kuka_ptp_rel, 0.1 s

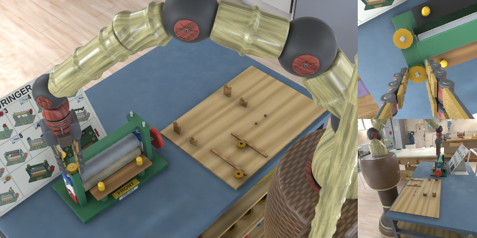R joints -35 38 26 66 0 48 -123, 610 411 1050, 1 0 -100, -37 -93 -1, 28. Torso joints 407. Base. Camera -245 782 2110, 52 -47 -71, -70 -71 -4

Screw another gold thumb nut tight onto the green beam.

PTP_REL {A1 -0.10, A2 0.05, A3 -0.04, A4 -0.04, A5 -0.36, A6 0.09, A7 12.92}
GRIP(18.6)
